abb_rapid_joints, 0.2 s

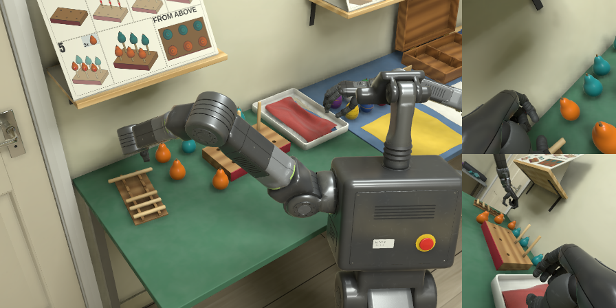R joints 112 34 -86 96 130 -36 -38, 542 55 127, 6 49 -87, 10 86 50, 26, tips 15 26 125, 21 67 126, 4 68 125, -12 68 122, -27 69 109. L joints 23 141 -64 95 44 36 89, 377 650 103, 26 -5 -97, -94 -22 -24, 12, tips 18 -28 107, 18 -66 108, 6 -44 74, -10 -40 66, -22 -39 59. Torso joints 108. Base. Camera -870 431 1083, 78 -2 -62, -3 -100 0
T_ROB_R: MoveAbsJ [111.9,34.0,-86.3,95.5,129.6,-35.9,-38.1], vmax, fine, tool0;
T_ROB_R: g_MoveTo 26.5;
T_ROB_R: Set_thumb [15.1,26.0,124.8];
T_ROB_R: Set_index [20.9,67.4,125.6];
T_ROB_R: Set_middle [4.0,67.6,125.5];
T_ROB_R: Set_ring [-12.5,68.2,121.9];
T_ROB_R: Set_little [-27.4,69.4,109.0];
T_ROB_L: MoveAbsJ [23.3,141.0,-64.4,95.2,43.9,35.8,88.5], vmax, fine, tool0;
T_ROB_L: g_MoveTo 11.8;
T_ROB_L: Set_thumb [17.8,-28.0,106.7];
T_ROB_L: Set_index [17.7,-65.9,108.0];
T_ROB_L: Set_middle [6.4,-43.8,74.1];
T_ROB_L: Set_ring [-9.9,-39.9,65.8];
T_ROB_L: Set_little [-21.5,-38.6,59.3];
Set_torso [108.1];
Set_base [0.0,0.0,0.0];

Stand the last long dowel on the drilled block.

T_ROB_R: MoveAbsJ [112.0,34.1,-86.3,95.6,129.6,-35.9,-38.0], vmax, fine, tool0;
T_ROB_R: g_MoveTo 26.9;
T_ROB_R: Set_index [20.9,68.1,125.5];
T_ROB_R: Set_middle [4.3,67.1,125.3];
T_ROB_R: Set_ring [-12.3,67.7,121.7];
T_ROB_R: Set_little [-27.5,69.5,108.9];
T_ROB_L: MoveAbsJ [18.0,137.5,-65.7,87.6,43.9,41.2,95.9], vmax, fine, tool0;
T_ROB_L: g_MoveTo 12.0;
T_ROB_L: Set_thumb [17.7,-27.6,106.4];
T_ROB_L: Set_index [17.7,-65.8,107.5];
T_ROB_L: Set_middle [6.4,-43.8,73.5];
T_ROB_L: Set_ring [-10.0,-40.0,65.6];
T_ROB_L: Set_little [-21.3,-38.6,59.4];
